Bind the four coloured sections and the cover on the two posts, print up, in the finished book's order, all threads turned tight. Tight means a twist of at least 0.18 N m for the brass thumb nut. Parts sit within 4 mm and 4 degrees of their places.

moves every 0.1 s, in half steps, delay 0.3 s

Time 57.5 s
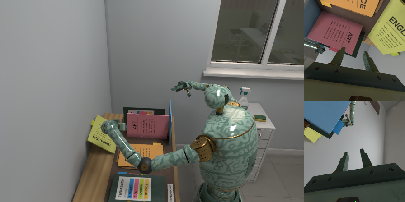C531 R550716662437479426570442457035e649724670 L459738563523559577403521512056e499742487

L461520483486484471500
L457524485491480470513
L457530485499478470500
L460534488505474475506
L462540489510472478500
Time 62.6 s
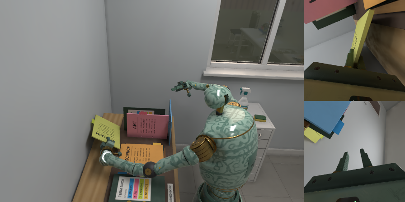C531 R550717662437479426570442457035e649724670 L432773574488512599448584483007e507760495

hold
L507474493504500512500
L517450485503500524500
L525426478503502531500e508510442
L526414476503504531500e501496445
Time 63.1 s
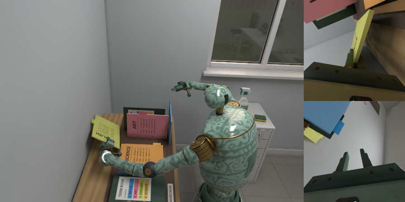C531 R550717662437479426570442457035e649724670 L432773574487512599448584483007e507760495

L520404470501506527500e495484453
L515398464501506520500e490476457
L507398457502502511500e489470459
L503404453505500503500e490468462
L496416452507498497500e491468467
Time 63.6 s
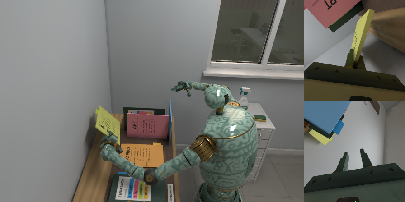C531 R550717662437479426570442457035e649724670 L437753568488510599428568484007e508760483

L491428456506496494500e492472473
L489442463506494494500e492476480
L489454471505496496500e493482488
L494474484504498498500e496490495
Le500498500
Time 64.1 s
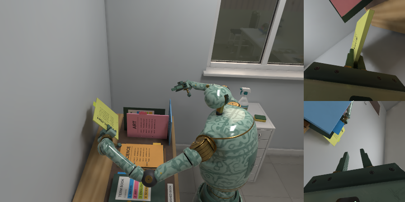C531 R550717661437479426570442457035e649724670 L436731556487508599429568484007e506751473

hold
hold
hold
R501494498 L501492498
R504482498e502496497 L502478497e502492508
R505466496501500503500e500486493 L502462497e505476513
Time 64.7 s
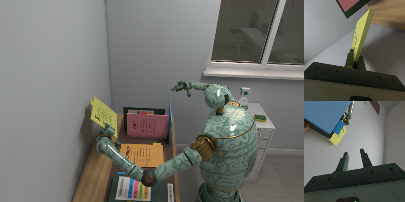C531 R550716662437479426570442457035e649724670 L435727554485508599430570484007e505748471

R507452497e500472490 L505446496e509462516
R505444496e497464491 L504440498503498502500e507454514
R502444497e497462491 L503440499e507450514
R501448498e495460489 L501444498504500501500e507450514
R503454499e494460491 L503452499e507452514
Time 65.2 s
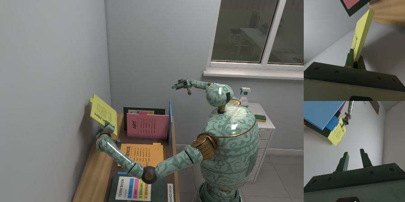C531 R550710661437478426570443457035e649721668 L435721553485508599430570484007e505743473

R500454500e494458491 L502452501e507450514
R500454500e494456491 L500452500e507450514
R501458498e494458491 L501454498e507452514
R501456498e494460491 L501454498e507450514
R500454500e492458490 L502452501e507448514
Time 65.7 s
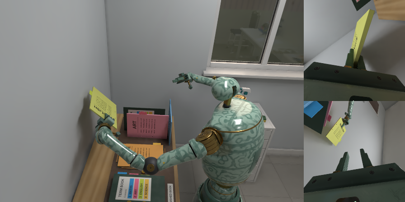C531 R551697661437478425570443457035e648711666 L435707553485507599430570484007e507730476

R500458500e492458490 L500456500e506448516
R500468500498500499500e492460490 L500466500e509454516
R499482502e493474493 L500480500e507470514
Re495490497 L500492500e502490511
Le499504504
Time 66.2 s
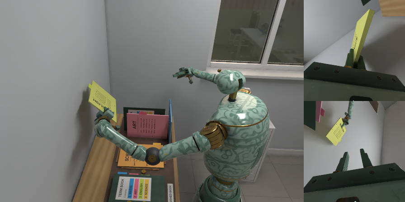C531 R550686661437478425570443457035e646700663 L435696553485507599430570485007e509716479

hold
L503492499502500501500
hold
R511502502500498500500 L514494500
R531512511499490502500 L540492505
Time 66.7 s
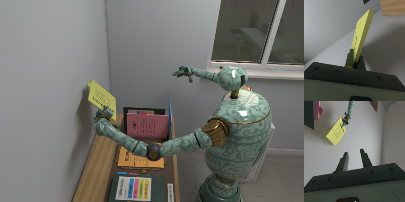C531 R550684662437478426570442458035e645696662 L435695554485507599430570484007e510712481

R551522520498484503500 L570492514
R561528527496482502500 L596492526504506501500
R554528534496484502500 L608496540505512503500
R527518545496492502500 L608498551505518503500
R497506547499502502500 L603502562507522504500
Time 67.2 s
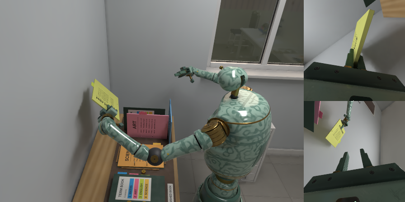C531 R555686664442477422573443462035e644698662 L442694555484508598430570483007e513718476

R471488543503512499500 L598504569507526504500
R458478534504516498500 L596504572506526506500e510524543
R462476525505516496500 L595502574506526506500e509520552
R472482517505512496500 L592504574507526507500e510520557
R486488510 L591506576507528507500e510516560
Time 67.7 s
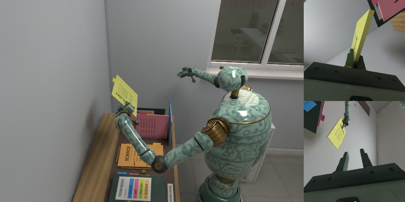C531 R559690675444475421574443465035e632698660 L468695569500505600427568496007e518727475

R496494502500502500500 L591506576508528506500e509514562
L592506574507528504500e512512564
R503500499 L592506572506526506500e514510565
L590504570506526506500e516506566
L586506565507524504500e520504564
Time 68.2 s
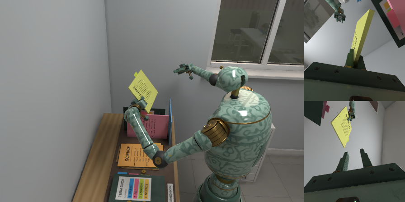C531 R553686679437479425570442458035e625693658 L492697590524503597425563517007e520731489

L579504558507522504500e518502558
L570502550505518503500e517500550
L556504538503514502500e516500540
L540500527504510501500e513500531
L519498511e507502514
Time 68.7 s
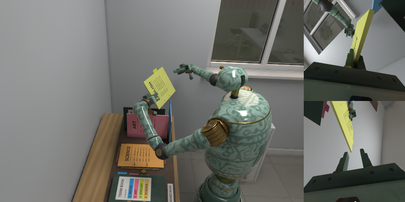C531 R553686679437478425570442458035e625694658 L514699608546502589427558536007e524732506

Le502502504
hold
hold
hold
R484492477502500501500
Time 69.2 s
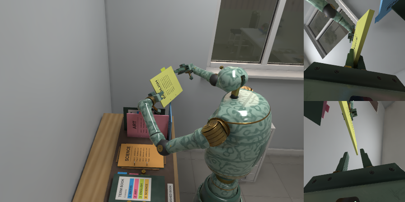C531 R553686679437478425570442458035e625694658 L523700615552502585429557542007e526732511

R466486453502500504500
R453482437
R448480434
R449482436e511488505
R457484446e505482503
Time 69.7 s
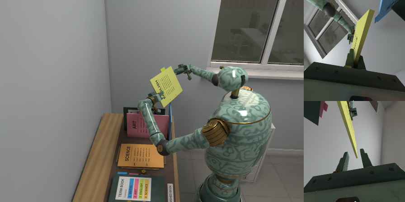C531 R548685673438478425571444457035e630694659 L523700614552502585429557542007e526732511

R466486458e499482502 L503496499
R474488468
R486492481 L503496499502502497500
R496496492
R501498498 L501496498
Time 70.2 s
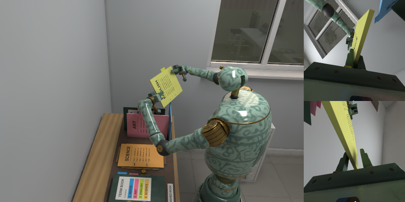C531 R537681659437478425571444457035e632692660 L523700615552502585429557542007e526732511

R503498499502500501465 L501496498503498499500
hold
R501498498
hold
hold
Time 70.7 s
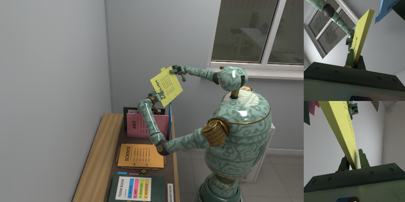C531 R536680658437478425571444457011e631691660 L523700615552502585430558542007e526732511

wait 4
R502498497
hold
hold
hold
L501498498500500500527
hold
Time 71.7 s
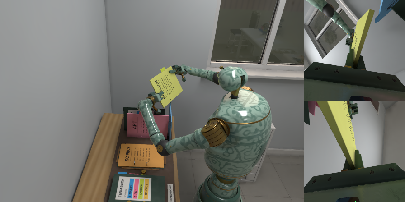C531 R536680658437478425571444457007e632691660 L523700614552501585430558542007e526732511

hold
hold
hold
hold
hold
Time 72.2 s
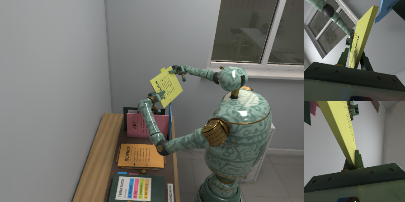C531 R536681658437479425571445456007e632691660 L523700614552502585430558542034e526732511

hold
L503500499
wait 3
L482498469
L462498438
R499496497 L447498414
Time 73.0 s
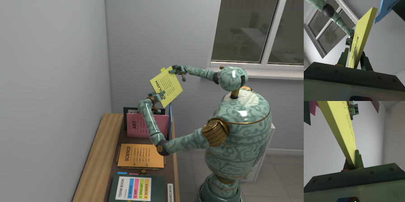C531 R536681658437479425571445456007e632691660 L523701614552501585430558542034e526732511

L443498406501500503500
L447498404499500512500
L453498405497500522500e480486433
L467498420496498534500
R504496498496500499500 L479498435496498538500
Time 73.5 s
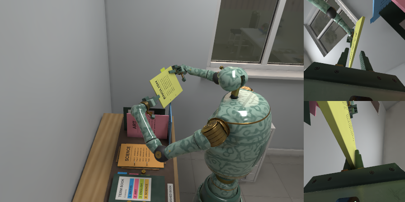C531 R536681658438479425571445456007e631691660 L512700596552502586429557541034e522732500

R516496498484500502500 L489496449496500541500
R530496499474498502500 L491494453496500541500
R544496496466498504500 L495494458496502541500
R549494492463498504500 L495494458496502541500
R549494488461500500500 L495494458495502540500
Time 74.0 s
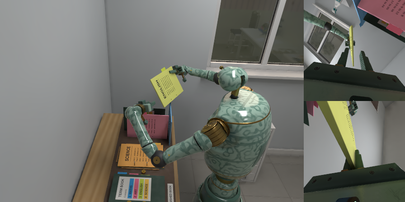C531 R538680658438474426571442460007e633692661 L505700579547520586414534539034e518728485

R547492484461500498500 L496492459496502538500
R543492479462500496500 L496490459496504538500
R537492474462500496500 L495490458495504540500
R529492471461502493500 L495490458495504540500
R524492465463504490500 L495488458495504540500
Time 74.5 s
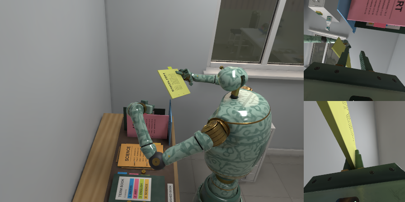C531 R549679655437452439571432481007e649698662 L503698568537539584408503540034e515722476

R514490461465504488500 L495488458495506540500
R506490458466504486500 L496486456495506540500e498482474
R495494453464504485500 L494484455495506540500
R486494449465504484500 L493484457493506539500
R475496444467502480500 L494482455493506539500
